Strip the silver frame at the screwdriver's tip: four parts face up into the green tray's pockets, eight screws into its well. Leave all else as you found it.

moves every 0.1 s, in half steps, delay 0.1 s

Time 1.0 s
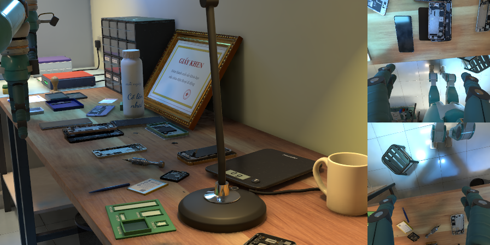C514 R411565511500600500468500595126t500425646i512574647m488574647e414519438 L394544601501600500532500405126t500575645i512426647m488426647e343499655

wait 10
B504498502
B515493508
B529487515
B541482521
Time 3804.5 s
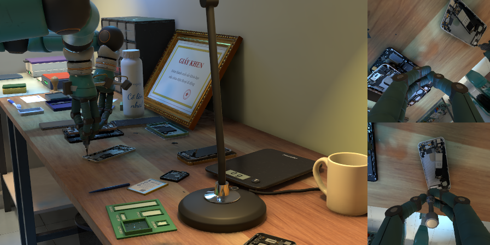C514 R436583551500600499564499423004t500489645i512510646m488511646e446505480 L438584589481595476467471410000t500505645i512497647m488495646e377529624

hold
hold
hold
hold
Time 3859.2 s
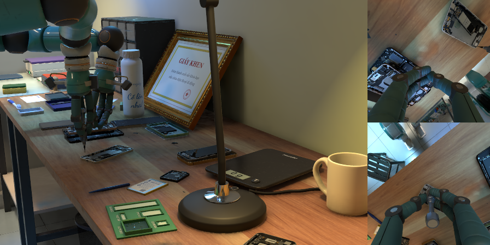C514 R435580549500600499509501600004t500489645i512510646m488511646e446501478 L438584589481595476467471410000t500505645i512497647m488495646e377529624

R498500502502588500500
R498500502502604500500
R498500500500604500500e498492502
R498500502500606500500
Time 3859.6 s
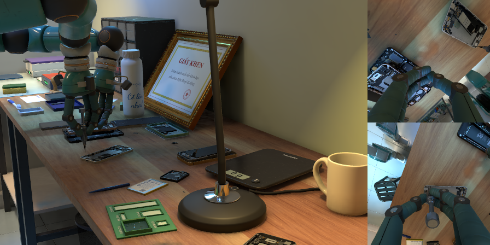C514 R434580549500600500571500571004t500489645i512510646m488511646e446499479 L438584589481595476467471410000t500505645i512497647m488495646e377529624

R499500504500608500500
R500500502500608500500e497490507
R500500502500606500500
R500498502502606500500
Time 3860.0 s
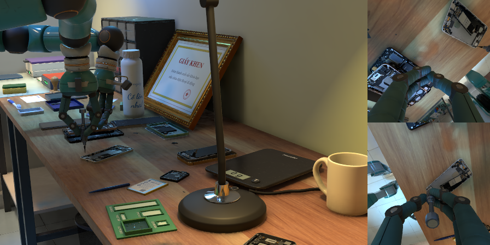C514 R434580550500600499600500500004t500489645i512510646m488511646e445497480 L438584589481595476467471410000t500505645i512497647m488495646e377528624

R500502502502606500500e497490507
R502500502500606500500
R500500502500598500500
R500504500500562500500
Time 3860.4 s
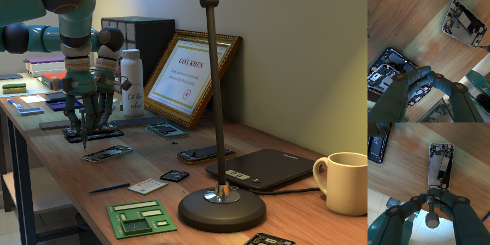C514 R435580550500600500572500431004t500489645i512510646m488511646e445496481 L438584589481595476467471410000t500505645i512497647m488495646e377529624

R500508500500524500500
R502510500
R500510500
R500508500
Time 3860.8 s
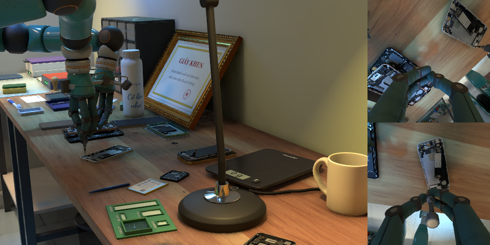C514 R435582550500600500564500424004t500489645i512510646m488511646e445497481 L438584589481595476467471410000t500505645i512497647m488495646e377529624

R500506500
hold
R500504500
hold
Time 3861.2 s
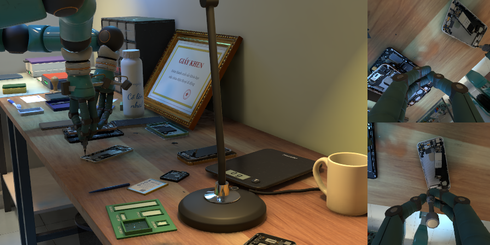C514 R435583550500600500565500424004t500489645i512510646m488511646e445497481 L438584589481595476467471410000t500505645i512497647m488495646e377529624

hold
hold
hold
hold
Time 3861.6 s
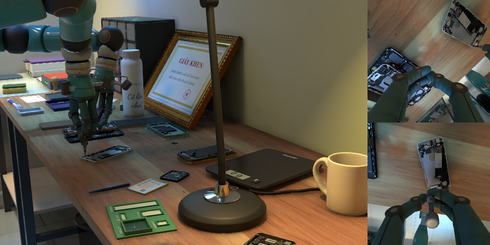C514 R435583550500600500565500424004t500489645i512510646m488511646e445497481 L438584589481595476467471410000t500505645i512497647m488495646e377529624

hold
hold
hold
R500504498500470500500
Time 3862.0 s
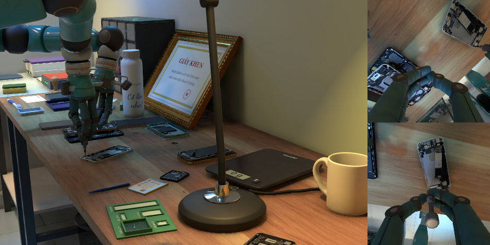C514 R435583550500600500565500424004t500489645i512510646m488511646e445497481 L438584589481595476467471410000t500505645i512497647m488495646e377529624

R500504498500438500500e500500500
R498504498500416500500
R498504498500404500500
R499504496498398500500
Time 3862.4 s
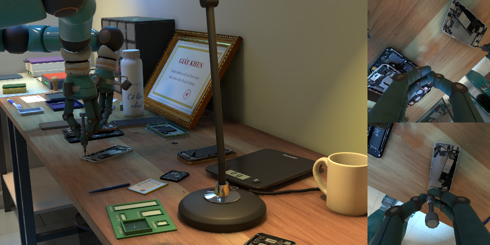C514 R434583550500600500595500469004t500489645i512510646m488511646e445498480 L438584589481595476467471410000t500505645i512497647m488495646e377529624

R499504496498396500500e502506498
R499504496500394500500
R499504496500394500500
R499504496498396500500e502508498
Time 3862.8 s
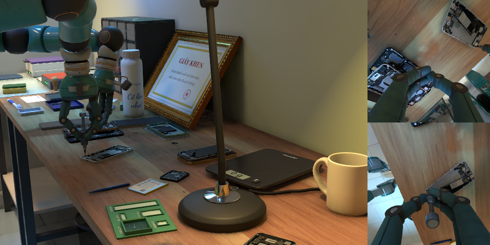C514 R434583549500600500590500544004t500489645i512510646m488511646e446500479 L438584589481595476467471410000t500505645i512497647m488495646e377529624

R500504498498402500500
R500504498500438500500
R502504498500476500500
hold
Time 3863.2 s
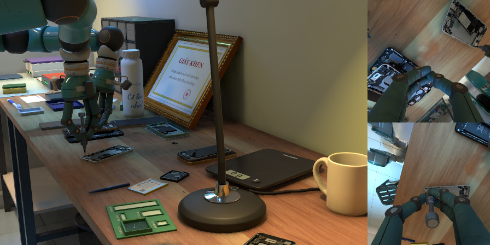C514 R434583549500600500561500579004t500489645i512510646m488511646e446500479 L438584589481595476467471410000t500505645i512497647m488495646e377529624

R500504500
R500504500500494500500
R502504500500470500500
R502504498498442500500e500500500
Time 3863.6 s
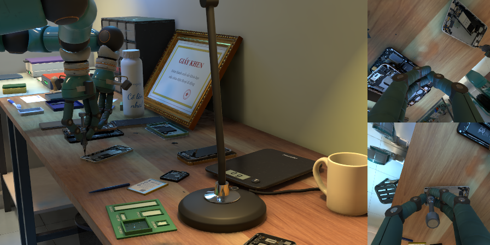C514 R434583549500600500554500584004t500489645i512510646m488511646e446501479 L438584589481595476467471410000t500505645i512497647m488495646e377529624

R502504498498416500500
R502504500500402500500
R504504499500396500500e501504496
R504504497498394500500
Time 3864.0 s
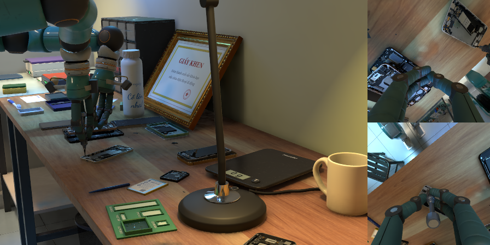C514 R435583549500600500490500599004t500489645i512510646m488511646e446501478 L438584589481595476467471410000t500505645i512497647m488495646e377529624

R502504500498394500500
R502504500498394500500
R502504500498396500500e500504502
R502504500500402500500
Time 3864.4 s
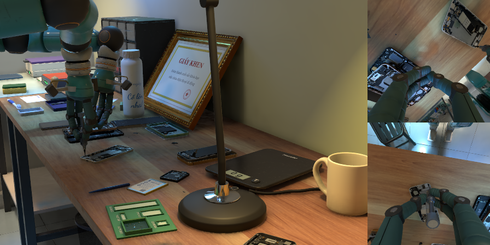C514 R435583549500600500424500565004t500489645i512510646m488511646e446503478 L438584589481595476467471410000t500505645i512497647m488495646e377529624

R500504500500436500500
hold
hold
hold
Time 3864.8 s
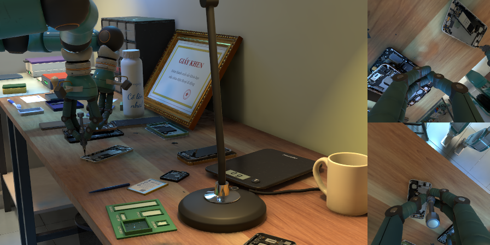C514 R435582549500600500409500541004t500489645i512510646m488511646e446503478 L438584589481595476467471410000t500505645i512497647m488495646e377529624

R500504500498470500500
R502504500498438500500
R502504502500414502500e500504502
R500504502500402502500
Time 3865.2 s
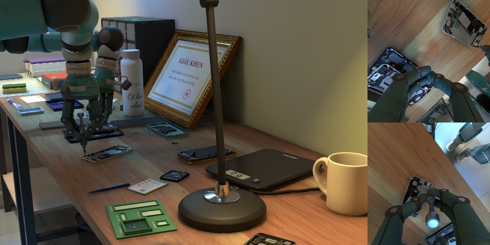C514 R435582549500600500401500513004t500489645i512510646m488511646e446504478 L438584589481595476467471410000t500505645i512497647m488495646e377529624

R500504502500396500500
R500504502500396500500e500504502
R500504500498396500500
R498504500498394500500
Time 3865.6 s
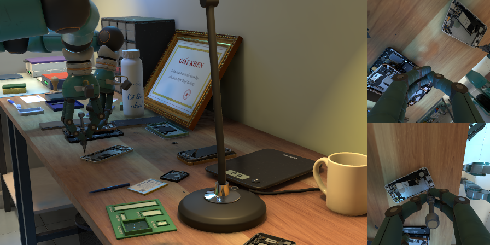C514 R435582550500600500424500435004t500489645i512510646m488511646e446504478 L438584589481595476467471410000t500505645i512497647m488495646e377529624

R498504502500394500500e500506502
R498504502500402500500
R498504500500438500500
R500504500500476500500
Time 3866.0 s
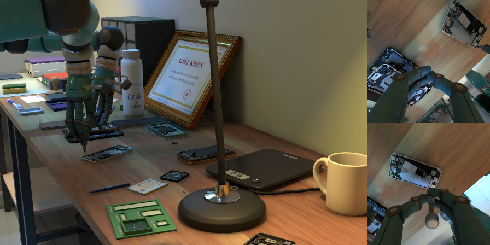C514 R435582550500600500478500402004t500489645i512510646m488511646e447505479 L438584589481595476467471410000t500505645i512497647m488495646e377529624

hold
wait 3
R500502500
R500500500
R500498500
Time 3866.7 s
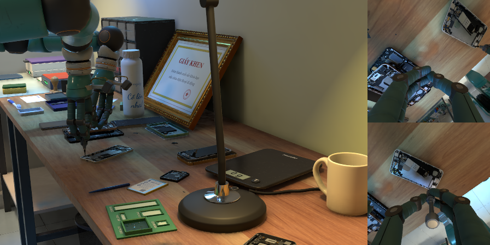C514 R435582550500600500480500402004t500489645i512510646m488511646e447505479 L438584589481595476467471410000t500505645i512497647m488495646e377529624

R500496500
R500492500
R500488500
R500488500500506500500
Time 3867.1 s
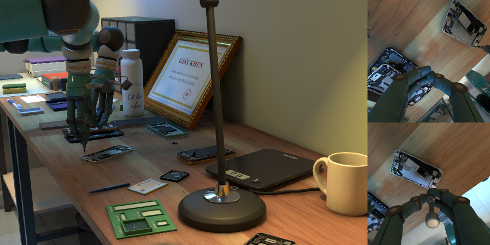C514 R435581550500600500480500402004t500489645i512510646m488511646e447505478 L438584589481595476467471410000t500505645i512497647m488495646e377529624

R500492500500542500500
R502498500500580500500e498490502
R502500498500598500500
R502500498500602500500
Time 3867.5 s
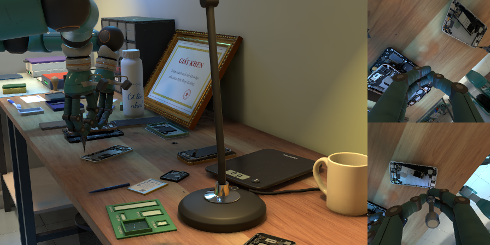C514 R435580550500600500444500417004t500489645i512510646m488511646e446504478 L438584589481595476467471410000t500505645i512497647m488495646e377529624

R502500498500602500500e500494498
R502500498500604500500
R500500498500602500500
R500500498500602500500e498488500
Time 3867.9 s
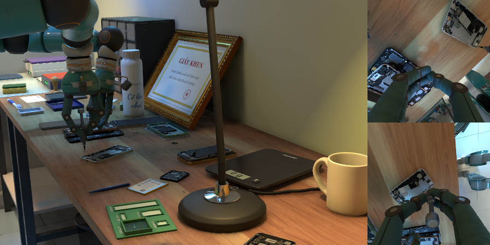C514 R435580549500600500401500487004t500489645i512510646m488511646e446503478 L438584589481595476467471410000t500505645i512497647m488495646e377529624

R500500498500604500500
R498498498500604500500
R498500498500602500500
R498500498500602500500e498492502
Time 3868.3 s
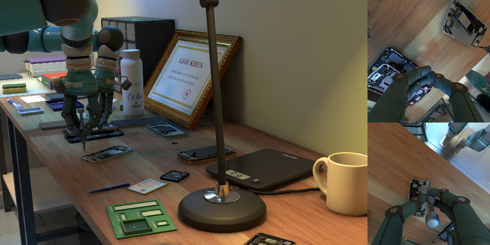C514 R435580549500600499419500559004t500489645i512510646m488511646e446501478 L438584589481595476467471410000t500505645i512497647m488495646e377529624

R498500498502602500500
R498498500502602500500
R498500498500604500500e498492502
R498500500500596500500
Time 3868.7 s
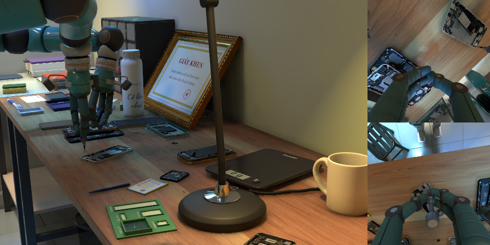C514 R435580549500600500472500596004t500489645i512510646m488511646e446500478 L438584589481595476467471410000t500505645i512497647m488495646e377529624

R498500500500560500500
R500500500500524500500
R500500500
hold
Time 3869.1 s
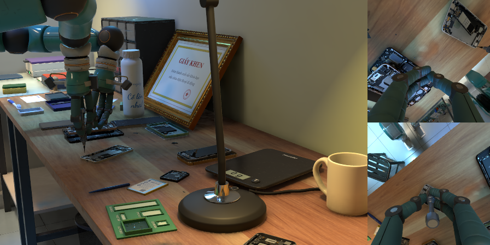C514 R435580549500600500509500600004t500489645i512510646m488511646e446499478 L438584589481595476467471410000t500505645i512497647m488495646e377529624

R500500502500506500500
R500500502500542500500
R498500500500582500500e497490507
R498500500500602500500
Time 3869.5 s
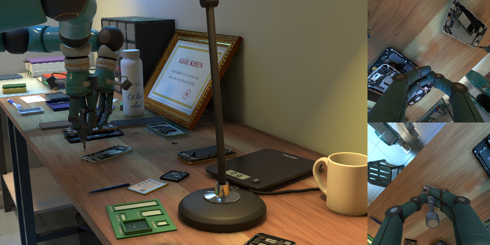C514 R435580549500600500530501595004t500489645i512510646m488511646e446499479 L438584589481595476467471410000t500505645i512497647m488495646e377529624

R498498502500606500500
R498500502500606500500e497488507
R500500502502606500500
R500500502502606500500
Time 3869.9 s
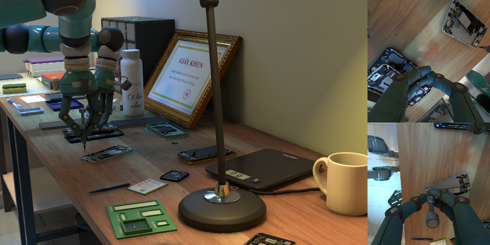C514 R434580549500600500592501538004t500489645i512510646m488511646e445496480 L438584589480595476467471410000t500505645i512497647m488495646e377529624

R500498502500606500500
R500500502500606500500e497490509
R502500502500606500500
R502500502500606500500e495488507
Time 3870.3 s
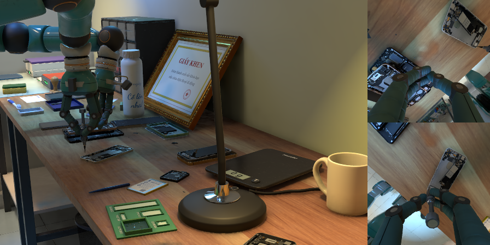C514 R434580550500600500596500471004t500489645i512510646m488511646e444495481 L438584589481595476467471410000t500505645i512497647m488495646e377529624

R500502502500598500500
R500504502500562500500
R502508502500524500500i500485493m500482491
R502510500
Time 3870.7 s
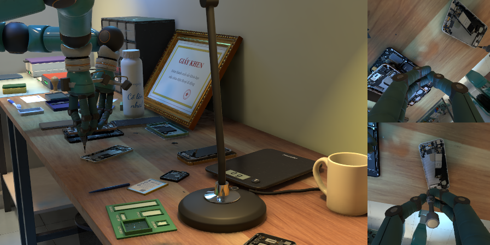C514 R435581550499600499565500424004t500489645i512510646m488511646e444494482 L438584589481595476467471410000t500505645i512497647m488495646e377529624

R500508500
R500506500
R500506500
hold
